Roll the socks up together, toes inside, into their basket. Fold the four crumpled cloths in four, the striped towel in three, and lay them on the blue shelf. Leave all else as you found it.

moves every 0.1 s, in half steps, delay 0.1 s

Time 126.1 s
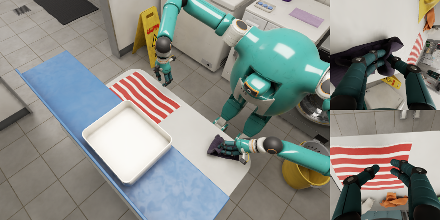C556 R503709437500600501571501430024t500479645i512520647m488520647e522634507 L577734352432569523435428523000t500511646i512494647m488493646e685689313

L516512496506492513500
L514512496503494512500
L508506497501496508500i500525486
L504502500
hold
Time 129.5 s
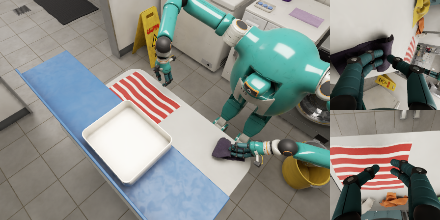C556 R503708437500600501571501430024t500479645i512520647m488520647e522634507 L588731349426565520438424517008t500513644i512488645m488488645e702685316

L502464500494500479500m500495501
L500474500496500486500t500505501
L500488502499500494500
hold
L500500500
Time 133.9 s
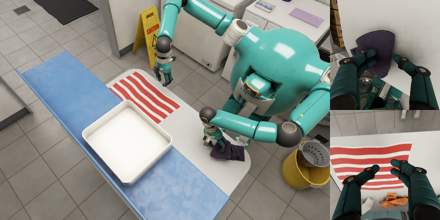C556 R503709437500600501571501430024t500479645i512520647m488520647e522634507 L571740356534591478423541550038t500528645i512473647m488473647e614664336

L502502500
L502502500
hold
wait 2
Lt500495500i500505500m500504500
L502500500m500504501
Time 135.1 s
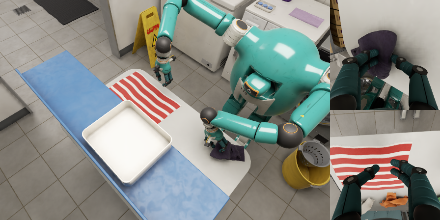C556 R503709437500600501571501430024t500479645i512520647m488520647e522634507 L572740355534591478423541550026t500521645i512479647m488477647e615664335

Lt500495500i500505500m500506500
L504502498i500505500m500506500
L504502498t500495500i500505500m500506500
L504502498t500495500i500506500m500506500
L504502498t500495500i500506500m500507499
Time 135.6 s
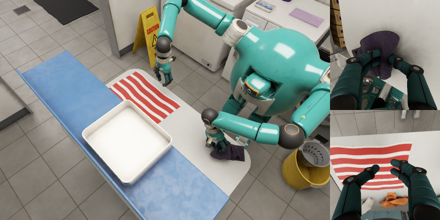C556 R503709437500600501571501430024t500479645i512520647m488520647e522634507 L573740355535591478423541549014t500515645i512485647m488483647e616664334

L504502498t500495500i500506499m500507499
L504502498t500494500i500507499m500507499
L504502498t500494499i500507499m500507499
Lt500498499i500507499m500502499
L502502498i500508499
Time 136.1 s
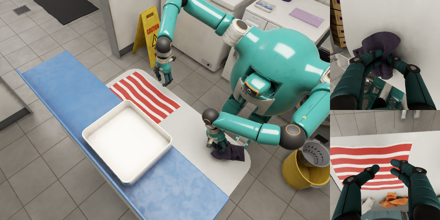C556 R503709437500600501571501430024t500479645i512520647m488520647e522634507 L574740354535591478423541550006t500511647i512489648m488487648e617664334

Lt500489495i500509496m500509496
L500502500t500476488i500517491m500518492
L500502500t500467480i500525485m500526487
Lt500467479i500527485m500526487
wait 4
L490498499503500506500
L482494498505500511500
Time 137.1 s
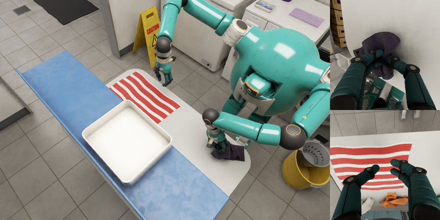C556 R503709437500600501571501430024t500479645i512520647m488520647e522634507 L574740354534591478423541550002t500509646i512491647m488490646e617664333

L477494496507500513500
L476494499507500513500
L478494498507498513500
L480492498507498513500
L487492495510498515500
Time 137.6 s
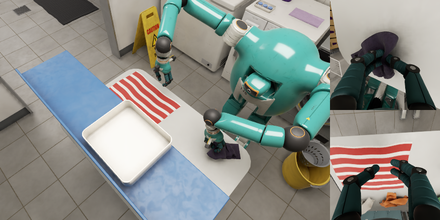C556 R503709437500600501571501430024t500479645i512520647m488520647e522634507 L568738354523596485419528551002t500509646i512491647m488490646e619663331

L493490495510498519500
L497490494513496523500
L500490496513494525500
L501488494513492527500
L503488492515490529500
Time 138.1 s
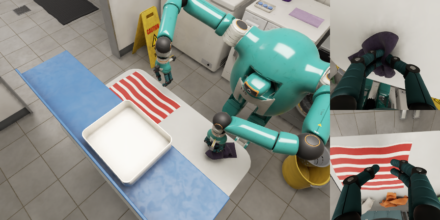C556 R503709437500600501571501430024t500479645i512520647m488520647e522634507 L566735353504600495413506550001t500509646i512491647m488491646e627662324

L505488491515490530500
L507490491515492530500i500526486
L507490491515492530500
L507494491515490530500
L509498491515490530500
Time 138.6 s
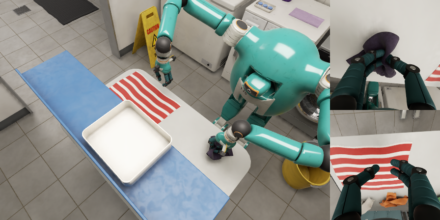C556 R503709437500600501571501430024t500479645i512520647m488520647e522634507 L567732351476597509412475540001t500509646i512492647m488491646e645665314

L511500493513488531500
L517502492511488531500
L521504494509488529500
L523506493509488527500
L524506495509488527500
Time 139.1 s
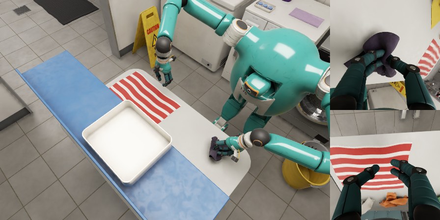C556 R503709437500600501571501430024t500479645i512520647m488520647e522634507 L571732349450585515419448527000t500510646i512492646m488492646e665671309

L526508495509488525500
L524508495507490523500
L522508496506492521500
L520508496504492522500
L520510496504492520500
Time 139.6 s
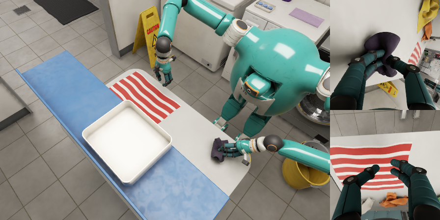C556 R503709437500600501571501430024t500479645i512520647m488520647e522634507 L576733348431571515431429515000t500510646i512492646m488492645e682678310

L520512498504494518500
L518514498504496518500e542524516
L516514498502496516500e538522516
L512508499501496510500e523516512
Le508508503
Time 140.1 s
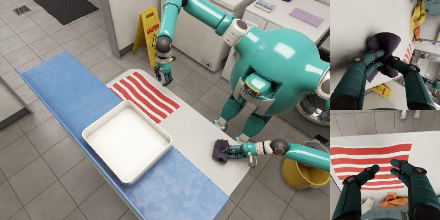C556 R503709437500600501571501430024t500479645i512520647m488520647e522634507 L581736348420559513442419510000t500510646i512492646m488493645e695685314

hold
L498500498
hold
hold
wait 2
L505500508500496498500
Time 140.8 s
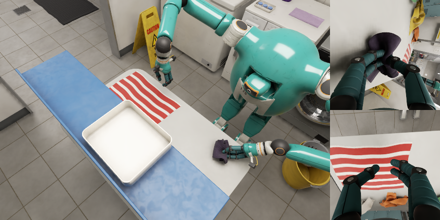C556 R503709437500600501571501430024t500479645i512520647m488520647e522634507 L581736347420558513442419509000t500510646i512492646m488493645e696686314

L510500515500490496500
L510500517499486494500
L510500515500486496500
L507500509500490498500
hold
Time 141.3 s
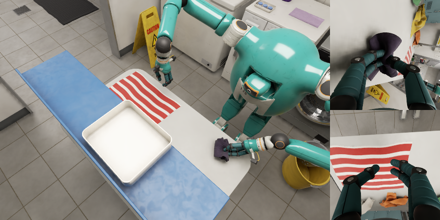C556 R503709437500600501571501430024t500479645i512520647m488520647e522634507 L583736350421561505439421505000t500510646i512492646m488493645e696691316

hold
hold
L498498500t500469480i500523488m500520489
Lt500481489i500512494m500511495
L496496500t500500497i500497499m500497500
L496494500t500509499i500490500m500490501
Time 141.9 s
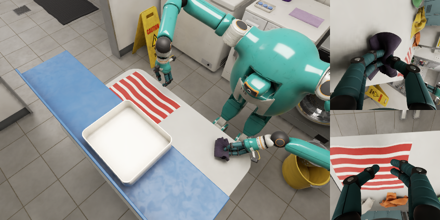C556 R503709437500600501571501430024t500479645i512520647m488520647e522634507 L583736351421561504439421504001t500510646i512492646m488493645e696692316

L494494501t500510500i500489501m500488501
L496494500t500509500i500490501m500489501
Lt500504501i500496501m500495501
Lt500500501m500499500
L500500500t500499500i500501500
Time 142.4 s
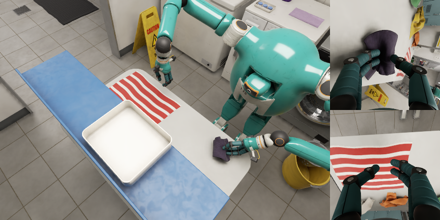C556 R503709437500600501571501430024t500479645i512520647m488520647e522634507 L582735351421561504439421504023t500521645i512481647m488480647e695691316

Lt500493497i500506498m500506498
Lt500489495i500509497m500509497
L506496499500500498500t500492497i500507498m500507498
L518492498499500494500t500497500i500503500m500503500
L522488500499500492500t500501502i500499501m500499501
L522484500501500490500t500507503i500494502m500494502
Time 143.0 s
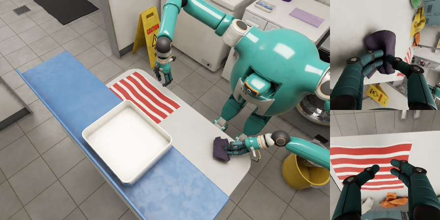C556 R503709437500600501571501430024t500479645i512520647m488520647e522634507 L584734351422563504437422504006t500511642i512488645m488488644e696690315

L512478499500502482500t500507503
L504476500497504476500i500495501
L498484500498502484500t500503501
hold
hold
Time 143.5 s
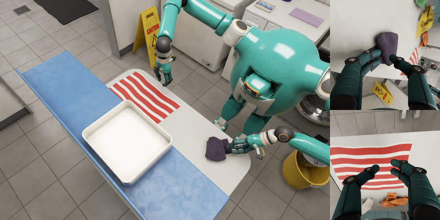C556 R503709437500600501571501430024t500479645i512520647m488520647e522634507 L587729350432573504427432505019t500518646i512483646m488483646e691681312

hold
L500500500
hold
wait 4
L500500500500500498500m500499500
L496494500499500492500t500509499i500491500m500491500
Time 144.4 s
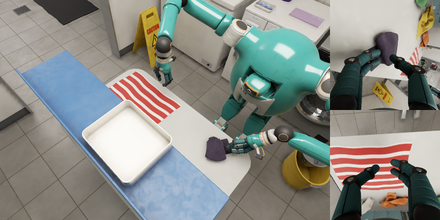C556 R503709437500600501571501430024t500479645i512520647m488520647e522634507 L587729350432574504427432505020t500519646i512482646m488483646e691681312

L492490503498502486500t500511499i500489500m500489500
L492488503498504484500
L492488503498504482500t500505500
L490486501498502480500
L488486501498502478500
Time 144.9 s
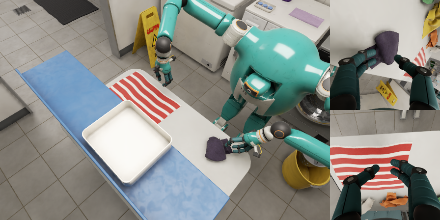C556 R503709437500600501571501430024t500479645i512520647m488520647e522634507 L586727351443582504418443508041t500530645i512472647m488472646e684677310

L486488504500504478500
L484490504499504476500
L482490504497504474500
L480490504497504472500
L478492504497504470500
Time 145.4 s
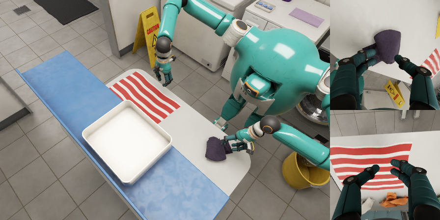C556 R503709437500600501571501430024t500479645i512520647m488520647e522634507 L582724352463593504408463512042t500530645i512471647m488472646e668672309

L478494504497504468500
L474496505497504468500
L472498505497504468500
L466502506494504466500
L460504506494502466500
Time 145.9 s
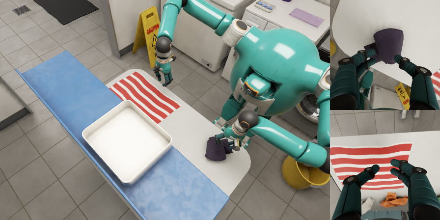C556 R503709437500600501571501430024t500479645i512520647m488520647e522634507 L576723353492600502402492516042t500530645i512471647m488472646e647668313

L458508507494502466500
L458510505494502466500
L460512504495502468500
L462514506493502469500e421484565
L468516505493502471500e427478568
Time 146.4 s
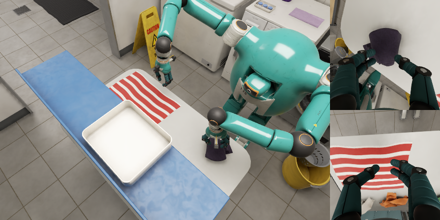C556 R503709437500600501571501430024t500479645i512520647m488520647e522634507 L566726354523597496405524518042t500530645i512471647m488472646e623665327

L474516503495502472500e437484569
L482520500495500474500e447494568
L488526501495500476500e451504570
L492526501494500479500e457512571
L492526501494500483500
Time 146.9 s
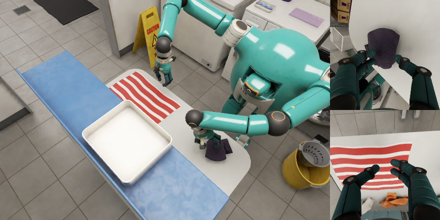C556 R503709437500600501571501430024t500479645i512520647m488520647e522634507 L561731355547588491414548517042t500530645i512471647m488472646e606663346

L496528500497500488500
L500528500
L500526498
L500524498
L500516500
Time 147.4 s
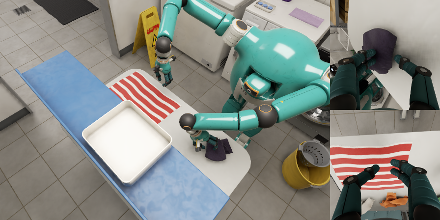C556 R503709437500600501571501430024t500479645i512520647m488520647e522634507 L560738355553584489418554516042t500530645i512471647m488472646e601669358

hold
hold
L500500500
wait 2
L500502500
hold
L502502500
hold
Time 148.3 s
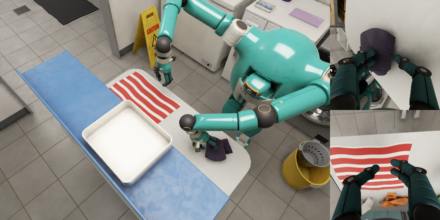C556 R503709437500600501571501430024t500479645i512520647m488520647e522634507 L560739355553584489417554516041t500529645i512471647m488471646e601670358

Lt500502501
hold
Lt500500501i500501500m500501500
Lt500496500i500505500m500504500
L504502500t500495500
Lt500495500i500505500m500504500
L504500500t500495500i500505500m500504500
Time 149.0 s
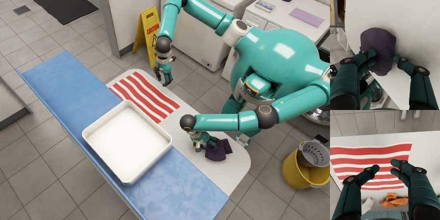C556 R503709437500600501571501430024t500479645i512520647m488520647e522634507 L561740355553584489417554516034t500526646i512475647m488475646e602670357

L504500500t500495500i500505500m500504500
Lt500495500i500505500m500504500
L504502498t500495500i500505500m500504500
Lt500495500i500505500m500504500
L504502500t500495500i500505500m500504500
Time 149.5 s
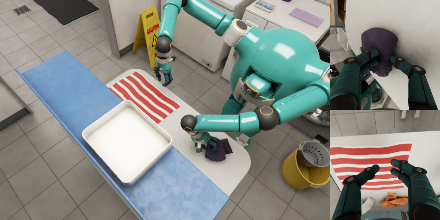C556 R503709437500600501571501430024t500479645i512520647m488520647e522634507 L562740354553584489417554516021t500518646i512481647m488480646e602670356

L504500500t500495500i500505500m500504500
L504500500t500495500i500505500m500504500
L504502500t500495500i500506500m500504501
L504502500t500494500i500506500m500504501
L504502498t500494500i500507500m500505500
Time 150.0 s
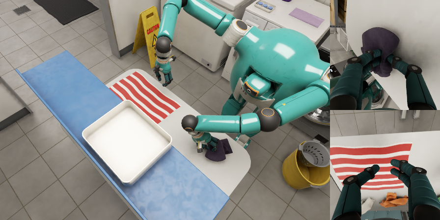C556 R503709437500600501571501430024t500479645i512520647m488520647e522634507 L563740354553584489418554516011t500513646i512486647m488484647e603669354

Lt500493499i500508499m500507499
L504502500t500497499i500509499m500507499
Li500505498m500507499
Lm500508499
Lm500508499
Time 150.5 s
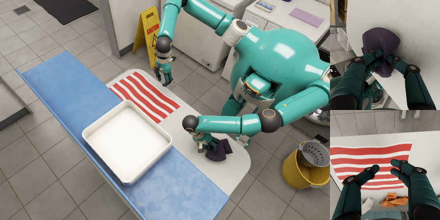C556 R503709437500600501571501430024t500479645i512520647m488520647e522634507 L564740354553584489418554516007t500512647i512489648m488488648e604669353

Lt500495498i500505498m500504498
Lt500482492i500515494m500513494
Lt500472484i500524489m500522489
Lt500466478i500529484m500527485
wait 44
L492502501500506502500
L486502500502514504500
L480500500502518504500
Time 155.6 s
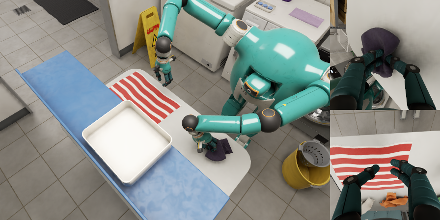C556 R503709437500600501571501430024t500479645i512520647m488520647e522634507 L563740354552584488418554519002t500509646i512490648m488490647e603669353

L478500500503520506500
L476500501503524508500
L474500501503528508500
L472500503503530508500
L472500503503530508500
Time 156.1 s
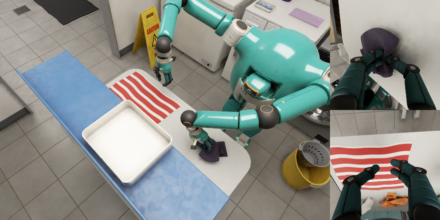C556 R503709437500600501571501430024t500479645i512520647m488520647e522634507 L557740354544587480421549538002t500509646i512490647m488490647e602668356

L474500503505532510500
L476500501505532510500
L478500500507528509500
L480502502507526507500
L484502502507524505500
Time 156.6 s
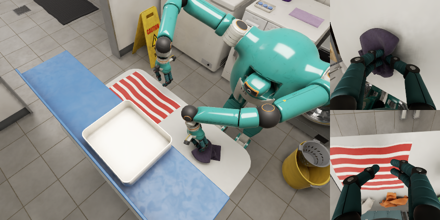C556 R503709437500600501571501430024t500479645i512520647m488520647e522634507 L550739355531591474432540561002t500509646i512491647m488490647e602665356

L486502502505522506500
L488500501505520506500
L490500501505516506500
hold
hold
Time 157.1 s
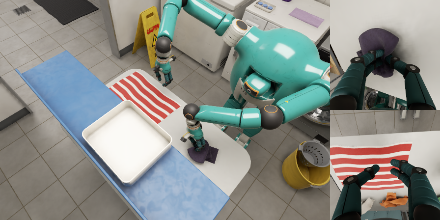C556 R503709437500600501571501430024t500479645i512520647m488520647e522634507 L546739355522594473442535574001t500509646i512491647m488490646e603663353

hold
hold
L502500498507498505500
L504496496511496509500
L506492495513496511500
L508492495515496512500
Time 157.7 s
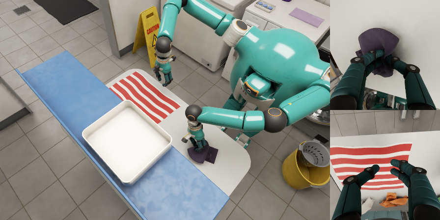C556 R503709437500600501571501430024t500479645i512520647m488520647e522634507 L547738355518596478440529575001t500509646i512491647m488490646e604662350

L508492495516494514500m500525487
L507492493516494514500
L507492493518494514500
L509492493518494514500
L511492493518494516500
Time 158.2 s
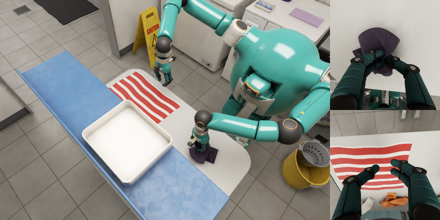C556 R503709437500600501571501430024t500479645i512520647m488520647e522634507 L548736354506600493434509574001t500509646i512491647m488491646e613661337

L513494493520492518500i500527486
L513494491520490520500
L517494490521488522500
L519492490521488522500
L519494490521488524500
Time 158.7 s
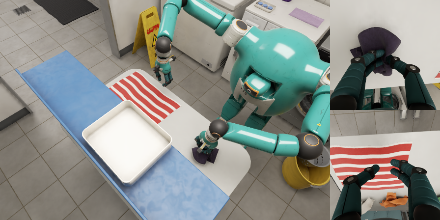C556 R503709437500600501571501430024t500479645i512520647m488520647e522634507 L552734352488599511428484567001t500509646i512492647m488491646e626662324

L521496490521486524500
L523498489523486524500
L523500489521486526500
L523502489519486526500
L523504489519488526500
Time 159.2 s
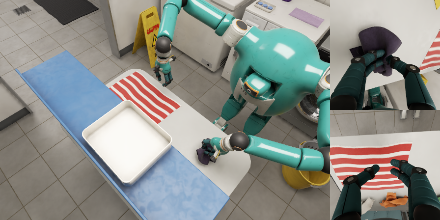C556 R503709437500600501571501430024t500479645i512520647m488520647e522634507 L557733350463589525427455552001t500509646i512492647m488491646e646668314

L525504489517488526500
L525504489517488526500
L525506491515488527500
L523506491515488525500
L523506491513490523500
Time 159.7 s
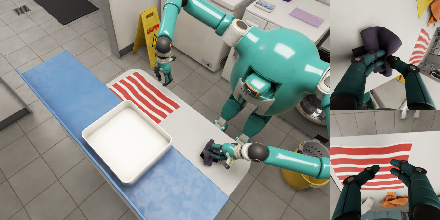C556 R503709437500600501571501430024t500479645i512520647m488520647e522634507 L563734347440573532436432536000t500509646i512492647m488491646e666675310

L523506491512490521500
L521508494510490519500
L519508494508492517500
L519508492506492515500
L519508494506492513500e535508504
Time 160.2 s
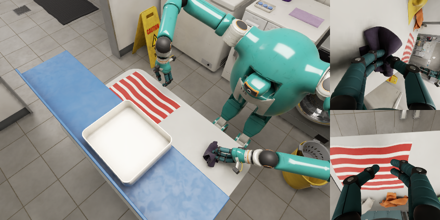C556 R503709437500600501571501430024t500479645i512520647m488520647e522634507 L568735345426558533447419524000t500509646i512493647m488491646e681681310

L517508494506494513500
L517510494507494513500
L515508494505494511500
L512506497503496508500
L504502500
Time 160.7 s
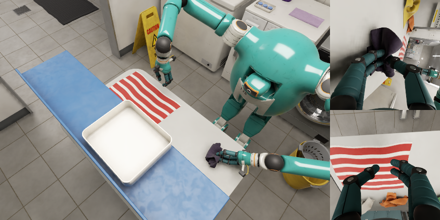C556 R503709437500600501572501430024t500479645i512520647m488520647e522634507 L573736343418548530455412517000t500509646i512493647m488492646e689683312

hold
hold
hold
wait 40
L504500500500504500500t500469479i500525486
L506498499500508498500t500478486i500516491m500515492e493478493
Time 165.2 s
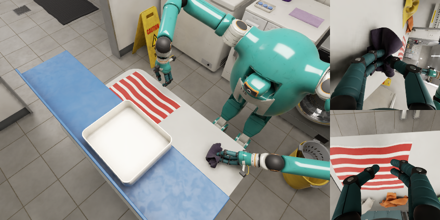C556 R503709437500600501571501430024t500479645i512520647m488520647e522634507 L573737343417547531456412516000t500509646i512493646m488492646e690684312

L506498497497506492500t500501496i500495498m500495498e487464489
L508502497494502487500t500519499i500479500m500480500
L510502497494500483500t500523501i500476501m500477501
L510504497494500483500t500524502i500477501m500479502
L510504495492500483500t500511501i500490501m500490501
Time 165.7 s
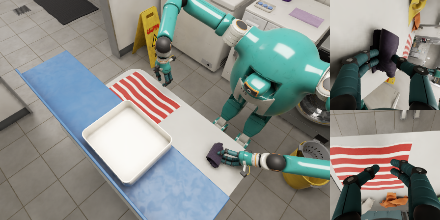C556 R503709437500600501571501430024t500479645i512520647m488520647e522634507 L575737343424556532448417521035t500527645i512475647m488474646e687675310

L510504495492498483500t500502500i500497500m500497500
L510506495494498481500
L510504495494500483500i500498500m500498500
L511504495492502483500
L511502495492500483500
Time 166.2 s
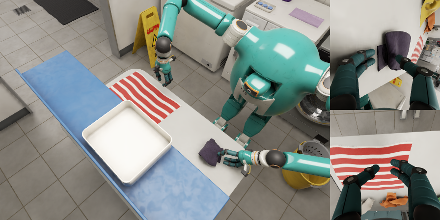C556 R503709437500600501571501430024t500479645i512520647m488520647e522634507 L578738341434570527435428526046t500532646i512470647m488470646e685671309

L510504497494500483500
L510504497494500483500
L511504495494500483500
L511504495494500483500i500497501
L512504497492500483500m500497501
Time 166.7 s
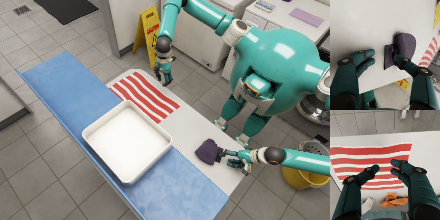C556 R503709437500600501571501430024t500479645i512520647m488520647e522634507 L582739340446581522425442530045t500532646i512470646m488470646e681668308

L512502497492500483500
L510502497494500483500i500496500
L508502497494500483500
L506500497492500483500
L504500498492500485500
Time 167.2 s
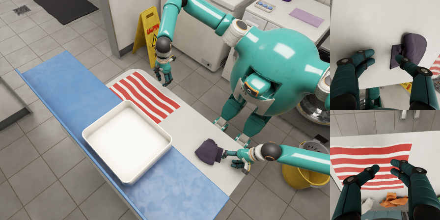C556 R503709437500600501571501430024t500479645i512520647m488520647e522634507 L585740339460590517416457534047t500532646i512468646m488469647e676665308

L502498498497500490500i500500501m500498500
L500498500500500496500i500502500m500501500
hold
L500500500
L500498500t500504500i500496500m500496500
L500488502496502500500t500513500i500488500m500488499
